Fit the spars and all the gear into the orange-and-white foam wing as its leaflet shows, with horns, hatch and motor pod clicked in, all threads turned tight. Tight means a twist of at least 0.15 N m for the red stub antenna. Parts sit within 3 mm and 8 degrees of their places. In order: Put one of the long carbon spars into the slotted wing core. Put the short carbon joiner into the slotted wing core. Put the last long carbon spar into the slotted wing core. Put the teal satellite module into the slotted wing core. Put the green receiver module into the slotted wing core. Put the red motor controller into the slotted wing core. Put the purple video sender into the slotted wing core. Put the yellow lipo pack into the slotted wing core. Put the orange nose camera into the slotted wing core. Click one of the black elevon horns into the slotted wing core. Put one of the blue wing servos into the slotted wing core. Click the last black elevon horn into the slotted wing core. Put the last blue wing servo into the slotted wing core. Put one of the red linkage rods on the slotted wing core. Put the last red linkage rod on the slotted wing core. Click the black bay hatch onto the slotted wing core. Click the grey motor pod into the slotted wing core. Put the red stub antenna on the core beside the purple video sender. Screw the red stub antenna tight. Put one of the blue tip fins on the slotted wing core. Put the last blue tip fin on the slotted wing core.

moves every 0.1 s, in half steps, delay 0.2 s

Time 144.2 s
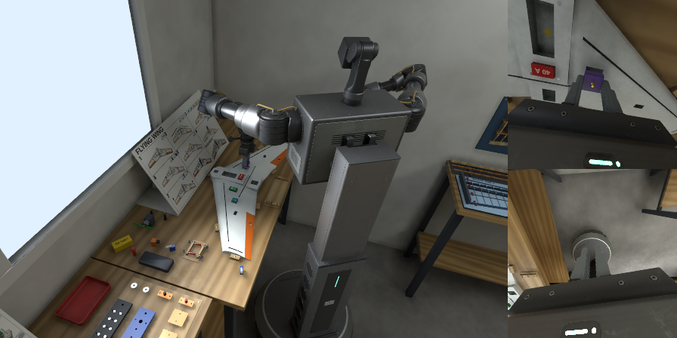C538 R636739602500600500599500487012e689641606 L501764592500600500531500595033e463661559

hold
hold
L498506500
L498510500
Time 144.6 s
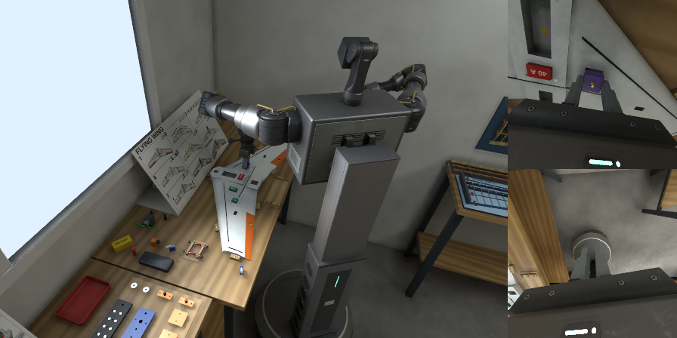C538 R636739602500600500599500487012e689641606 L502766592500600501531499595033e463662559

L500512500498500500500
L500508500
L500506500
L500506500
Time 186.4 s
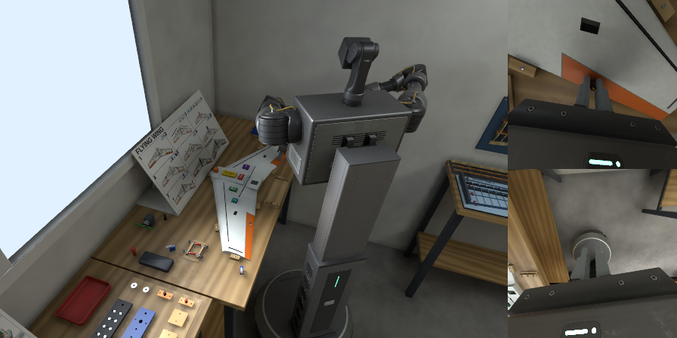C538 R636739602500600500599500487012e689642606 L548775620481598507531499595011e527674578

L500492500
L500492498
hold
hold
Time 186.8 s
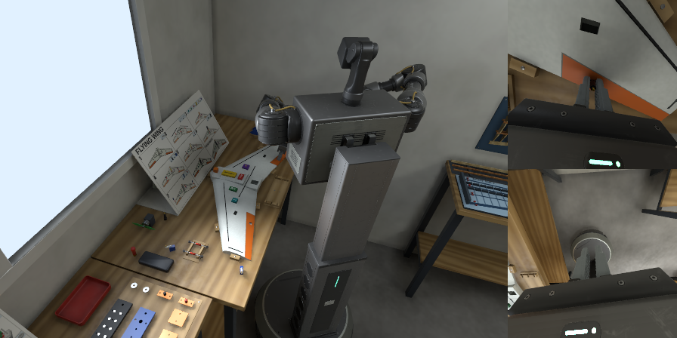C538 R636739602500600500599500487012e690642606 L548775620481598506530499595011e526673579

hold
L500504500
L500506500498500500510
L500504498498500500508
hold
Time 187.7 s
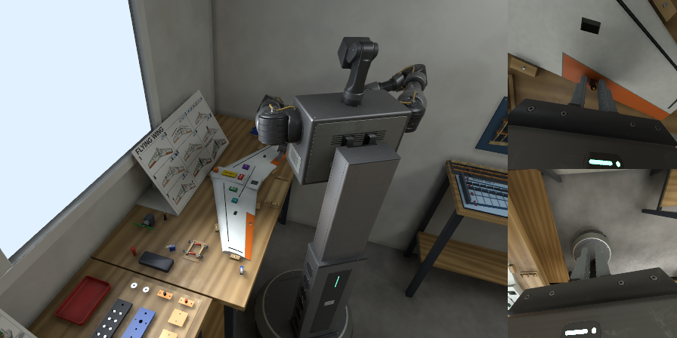C538 R636739602500600500599500487012e690641606 L548775620482598506530500595021e527674579

L500500500
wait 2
L506468498
L510436492
L495422470500496500500
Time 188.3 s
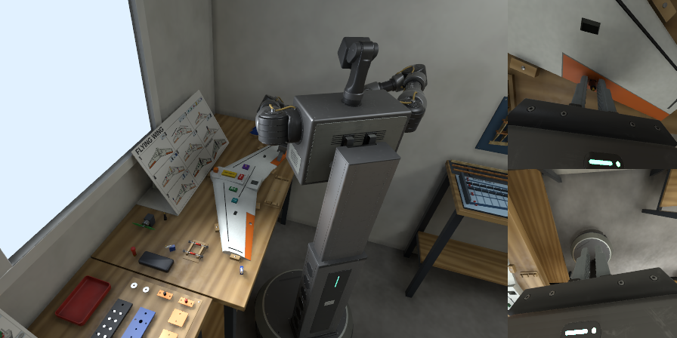C538 R636739602500600500599500487012e690641606 L548775620482598505530500595019e527674579

L473434441500492498514
L450458421500490498500e398454498
L434478408498490496500e400460492
L428492402496488496500e406462486
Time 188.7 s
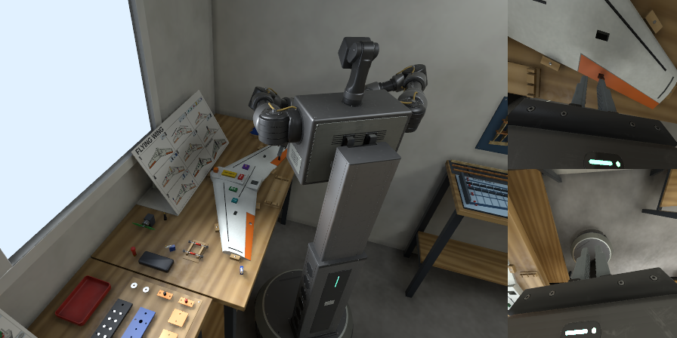C538 R637739602500600500599500487012e690641606 L547762615482598506528500596019e516665581

L428496400496486496500e406476478
L428500400498486496500e407490470
L430502400498488496500
L428502400498488498500
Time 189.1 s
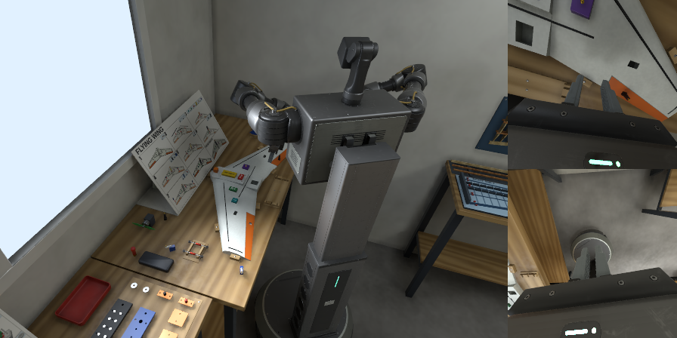C538 R636739602500600500599500487012e690641606 L532759594484599504519499598033e497658578

L426502400498488498500
L428502402498488496500
L428500402498488496500
L430500404498488496500e421500438
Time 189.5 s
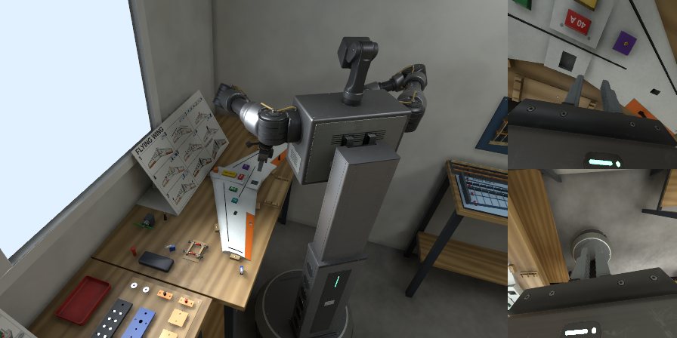C538 R636739602500600500599500487012e690641606 L517759575486599503511499599033e479658571

L430500404498488498500e422502432
L430500406498488498500e414510416
L430500404498488496500
L428500404500488496500
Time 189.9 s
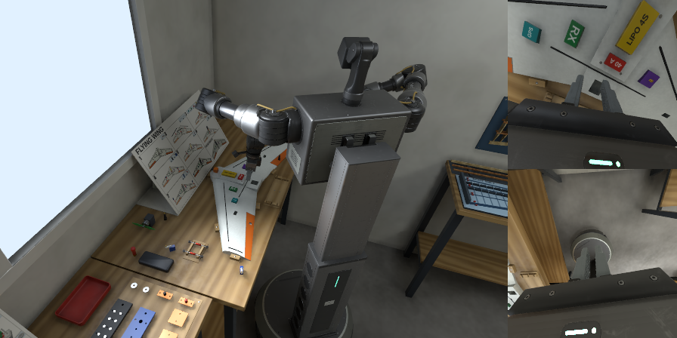C538 R636739602500600500599500487012e690642606 L503759556488599501503500600033e461659558

L428500402500488498500
L430500404500488498500
L432500404500488496500e434498338
L432500404500488496500e440492321
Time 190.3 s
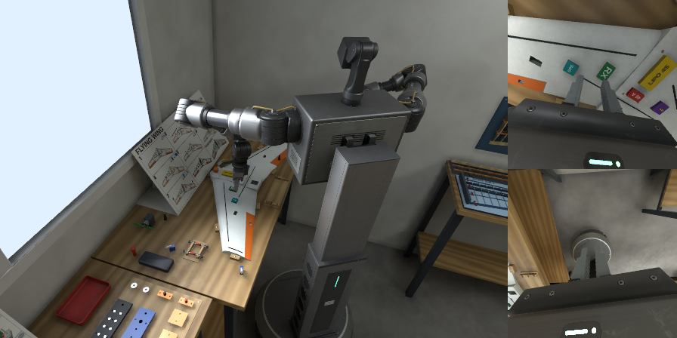C538 R636739602500600500599500487012e690641606 L490759540490600500496500600033e444661537

L428500404500488498500
L428500406500488498500
L430500406500488498500
L432500404500488496500
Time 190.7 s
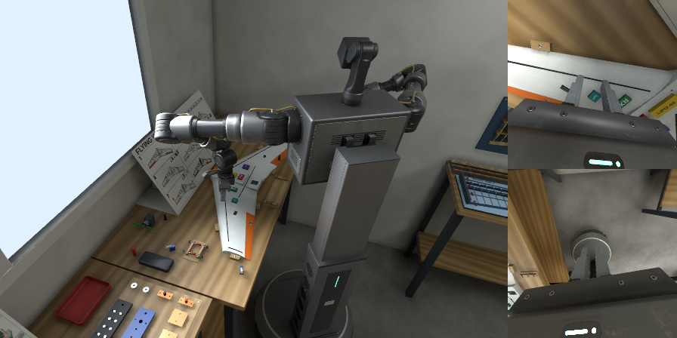C538 R636739602500600500599500487012e690642606 L476759521492600499488500599033e431659503

L430500404502488496500
L428498406502488496500
L428498404502488498500
L430500406500490498500e545460389
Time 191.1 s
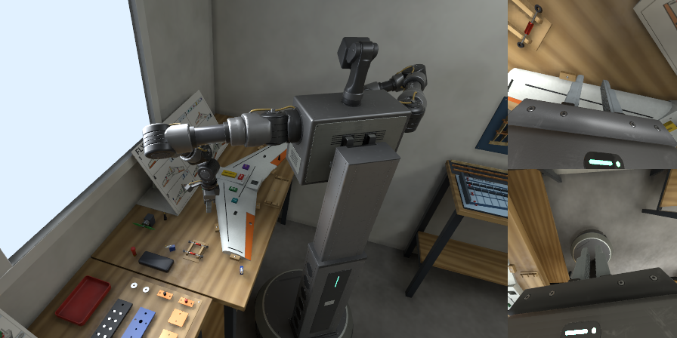C538 R636739602500600500599500487012e690642606 L462759503495600499479500598033e431650469

L430500406500488498500
L432502408502488496500
L432504406502488496500
L434508410502490498500
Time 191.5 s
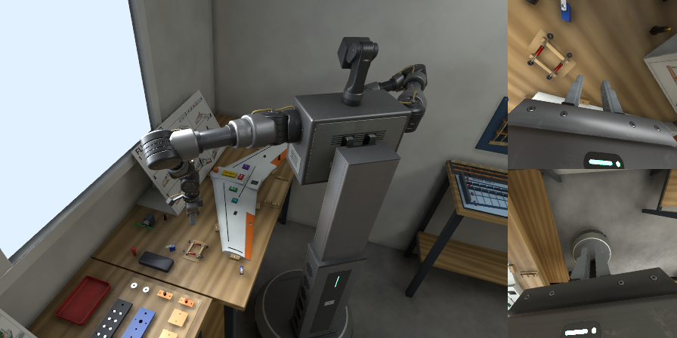C538 R636739602500600500599500487012e690641606 L446759482497600499470500595033e439642446

L440514419500490498500e521496468
L451522435500492498500e510506484
L465526455500492500500
L481520476500496500500
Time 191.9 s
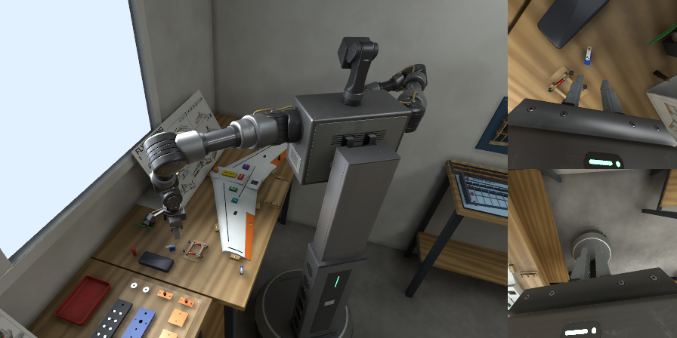C538 R636739602500600500599500487012e690641606 L433762465500600500463500593033e445638437

hold
L500500498
hold
hold
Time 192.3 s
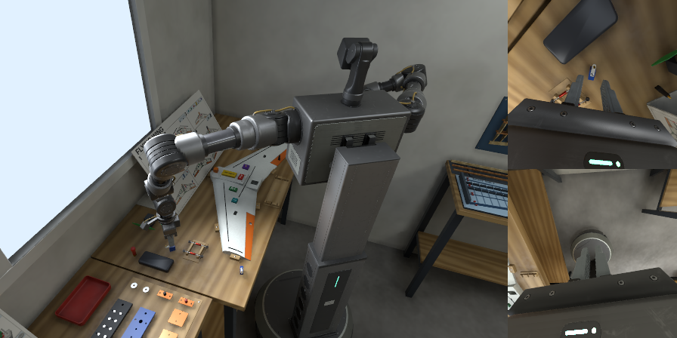C538 R636739602500600500599500487012e690642606 L429765461500600500461500592033e445639436

L502520500500498500500
L504540500
L502546502500498500500
L500536500
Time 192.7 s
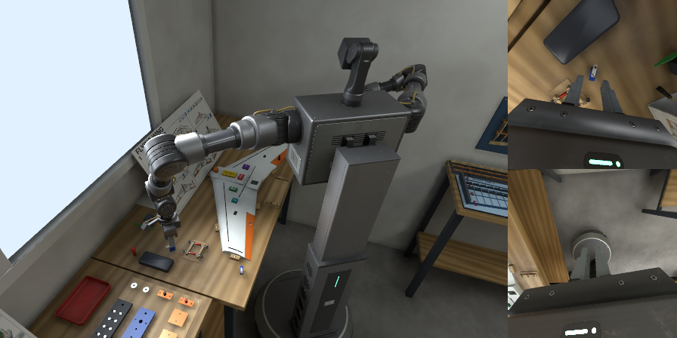C538 R636739602500600500599500487012e690642606 L430767460500600500460500592033e444640437

L500522500
hold
hold
L500498500500500500467
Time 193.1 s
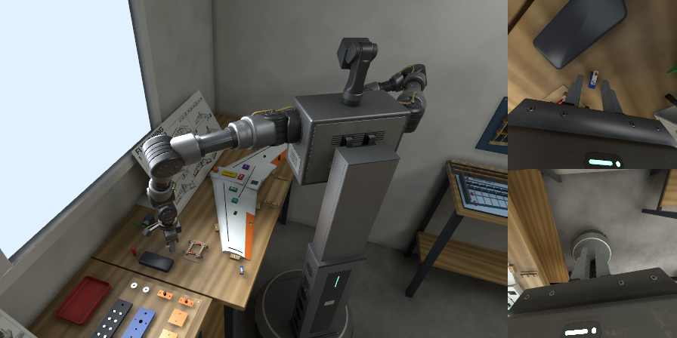C538 R636739602500600500599500487012e690642606 L430774460500600500460500592033e441645442

hold
hold
hold
hold
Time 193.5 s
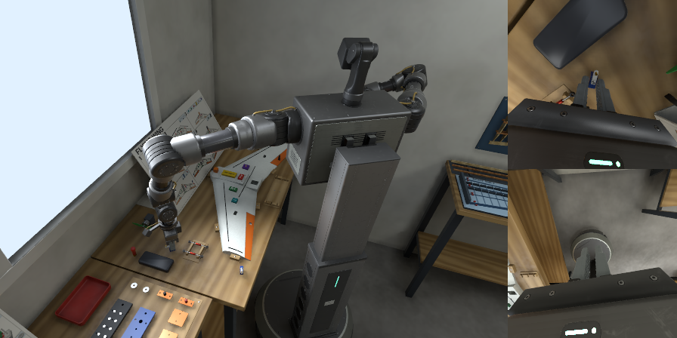C538 R636739602500600500599500487012e690642606 L430773460500600500460500592016e441645442

hold
L506470506500506500500
L514440516500514500500
L533430539500526500500e523460467
L555442563500534500500
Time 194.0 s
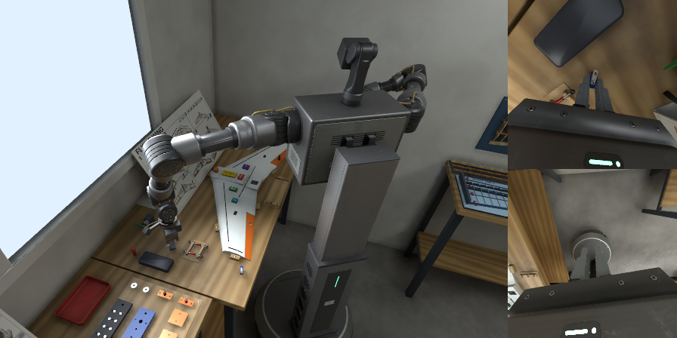C538 R636739602500600500599500487012e690642606 L430770461500600500462500593012e441644441

L570462584500538500500
L574478590498540500500
L574490594500540498500
L572496592500540498500
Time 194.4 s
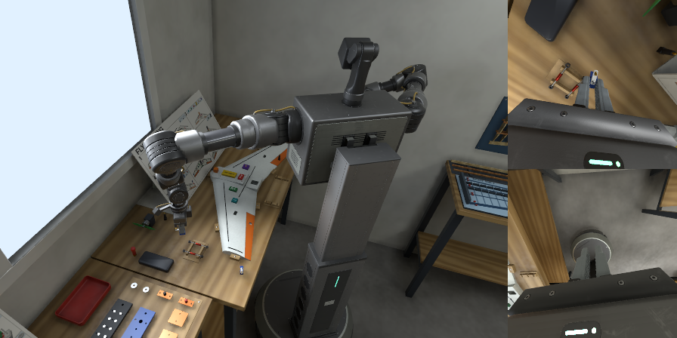C538 R636739602500600500599500487012e690642606 L441760473499600500484500599012e443638438

L574500590500540500500
L578500590500540500500
L576500590500538500500
L576500592500538498500
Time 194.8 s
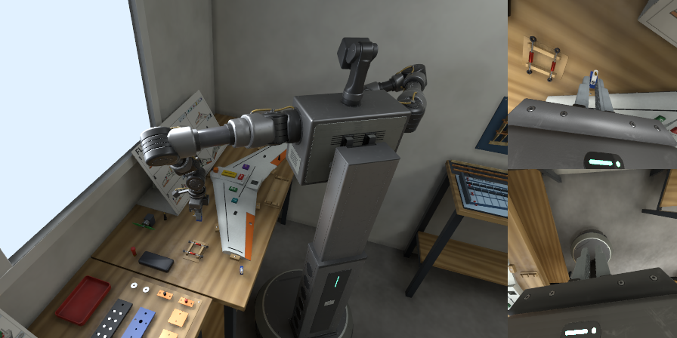C538 R636739602500600500599500487012e690642606 L456759491499600500512500599012e436642451

L574500592500540498500
L572500594500540500500e485548654
L572500594500540500500
L568498596500538500500
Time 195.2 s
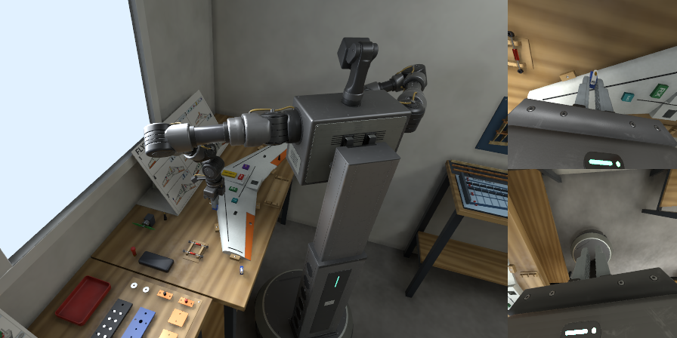C538 R636739602500600500599500487012e690642606 L471759509500600500538500592012e430652474

L568500596498538500500
L566500598500540500500
L562500599500540500500
L558500601500540500500
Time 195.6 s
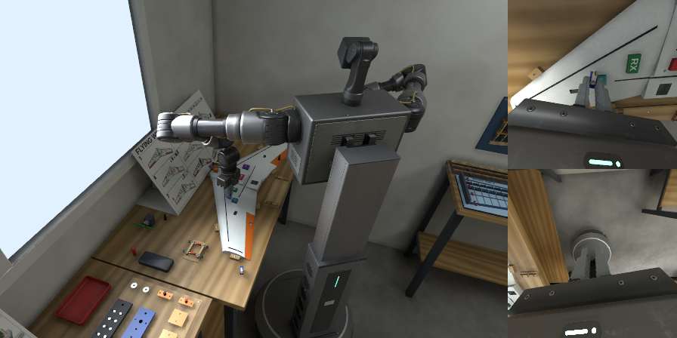C538 R636739602500600500599500487012e689642606 L483759525500600500559500581012e432660506

L554500603500538500500
L552500605500538500500e560496609
L550498605502538500500
L546498607502540500500
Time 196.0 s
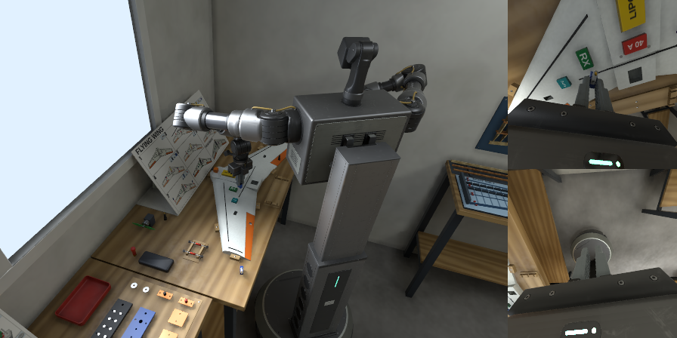C538 R636739602500600500599500487012e689641606 L496759548500600499580500559012e442663533

L544500607500540500500
L544500609500540500500
L544500609502538500500
L542498609502538500500
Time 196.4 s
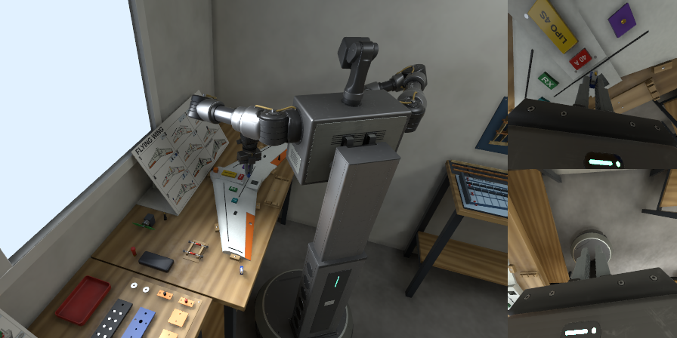C538 R636739602500600500599500487012e689641606 L506759569500600499594500535012e454662550

L542498609502540500500e573488564
L542500609500540500500e575486560
L542502609500538500500e583492558
L542504607502538500500e587494554
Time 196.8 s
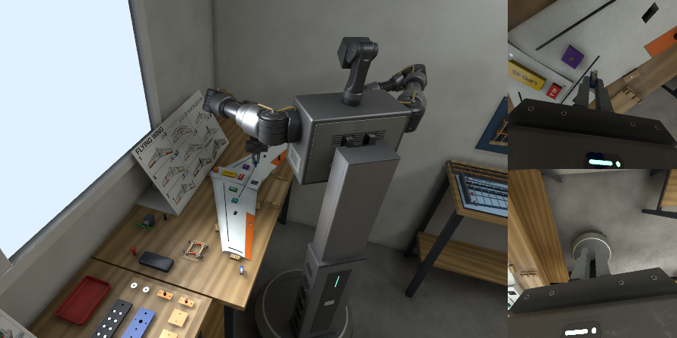C538 R636739602500600500599500487012e689641606 L515759591500600499600500509012e467660563

L540508603502538500500
L536512593502536500500
L528520575502528500500
L519526552502522500500
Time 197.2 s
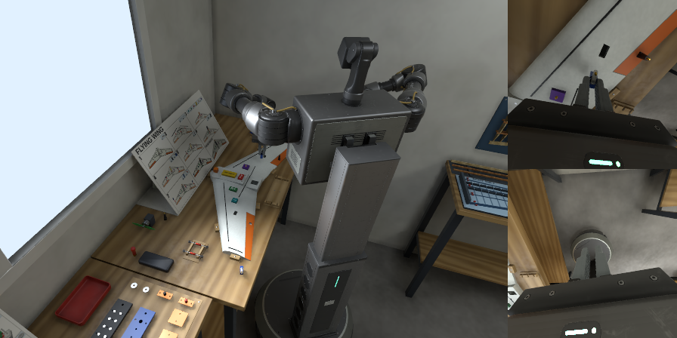C538 R636739602500600500599500487012e689641606 L522760609500600499599500486012e485659574

L509520526
L502508508502506500500
hold
L498500498
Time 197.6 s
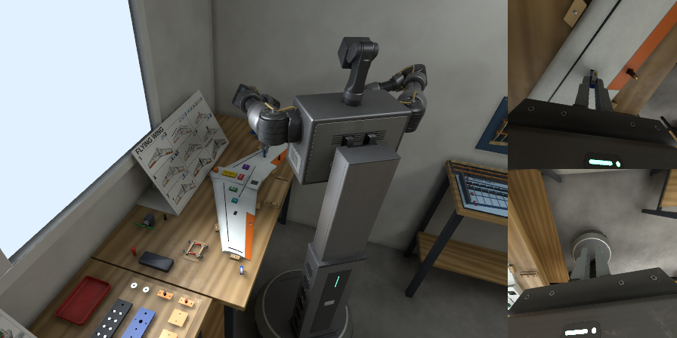C538 R636739602500600500599500487012e689642606 L527764621500600500595500470012e498662578

hold
L500502500
L500506498
L500508498
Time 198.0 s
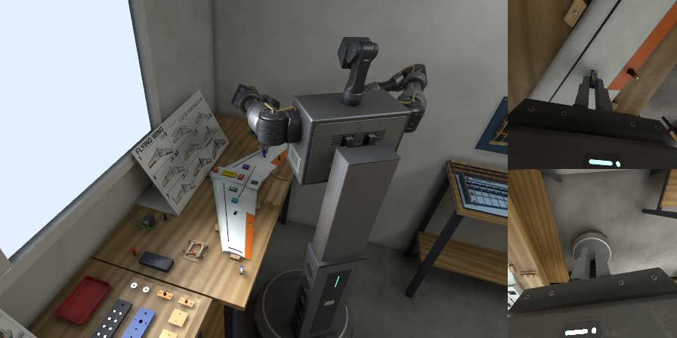C538 R636739602500600500599500487012e690642606 L527764621500600500595500469012e498662578

L500508496
L500506498
L500506498
L500506500
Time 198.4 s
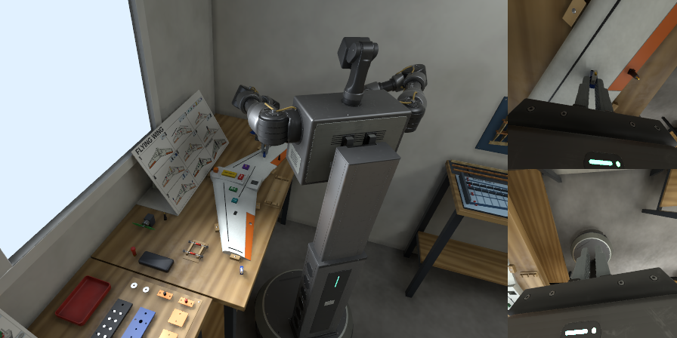C538 R636739602500600500599500487012e690642606 L527766621500600500595500469012e498663578

L500506500
L500510500
L500512498498500500500
L500512498
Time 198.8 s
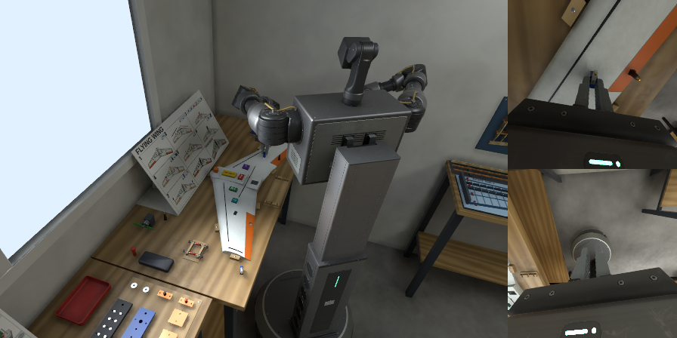C538 R636739602500600500599500487012e690641606 L527767621500600500595500469012e498664578

L500512498
L500514498
L498512500
L498510500
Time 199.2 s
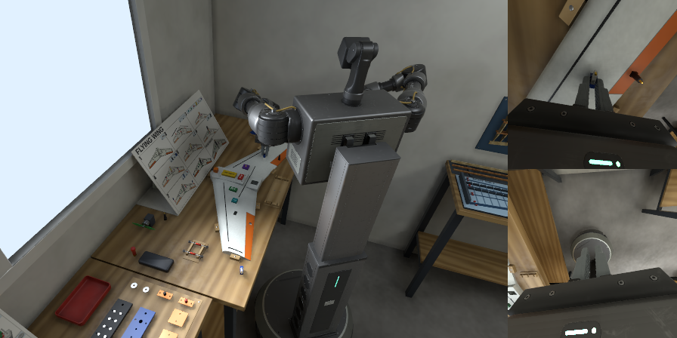C538 R636739602500600500599500487012e690642606 L527769621500600500595500469012e500665578

hold
hold
hold
hold
L500502498500500500510
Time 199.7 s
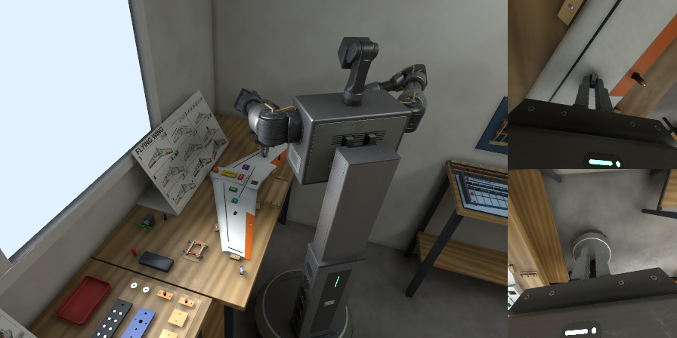C538 R636739602500600500599500487012e690641606 L527771621500600500595500469012e501667578

L500502498500500500508
hold
hold
L500498500
hold
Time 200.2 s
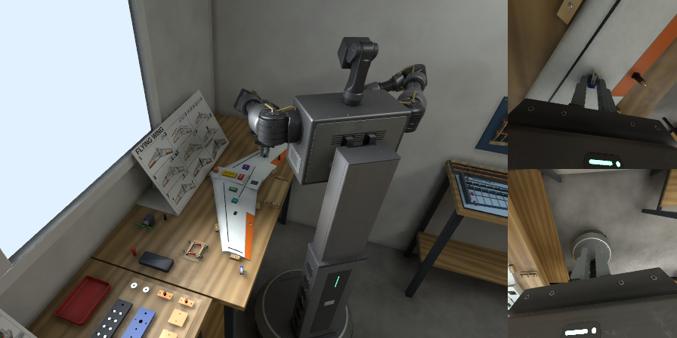C538 R636739602500600500599500487012e690642606 L527771620500600500595500469020e500667578

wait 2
L496468498
L490442490502498500512
L467436465506498498500
L445458435508496496500
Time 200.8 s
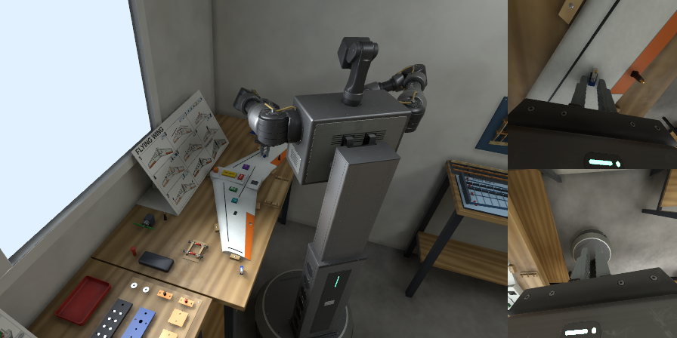C538 R636739602500600500599500487012e690642606 L527770620500600499595500469020e500666578

L430474416510496496500
L426486412510496496500
L428494412508496496500
L428498414508496498500
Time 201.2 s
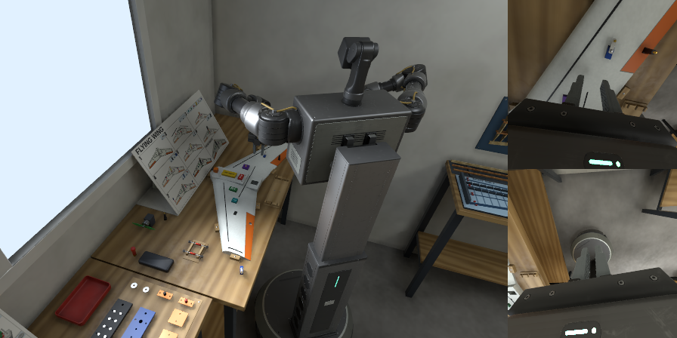C538 R636739602500600500599500487012e690642606 L516759608501600506596500472032e479658571

L430498414508496498500e408492418
L430500414508496496500e414492412
L426500414510496496500
L424500412510496498500
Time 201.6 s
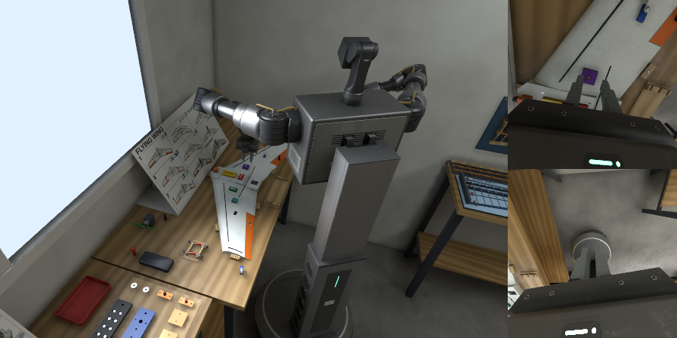C538 R636739602500600500599500487012e690641606 L501759591503599513597501474032e458657556

L424498412510496498500
L428500412510496498500
L428500414510496496500
L428500414510496496500
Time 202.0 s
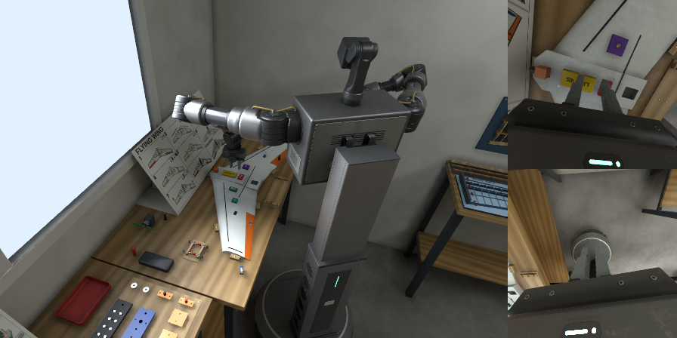C538 R636739602500600500599500487012e690642606 L486758574504598520597500477032e442656535

L426498414510496498500
L426500412510494498500
L426498414510496498500
L428500414510496498500
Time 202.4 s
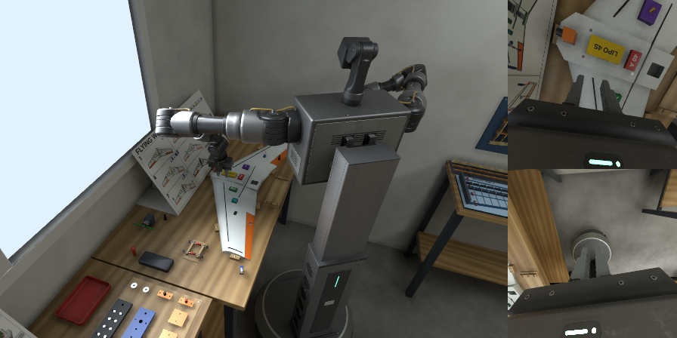C538 R636739602500600500599500487012e690642606 L471758558505596527598500480032e431655507

L428498414510496498500
L428500412510496498500
L428498414510496498500
L426500414510496498500
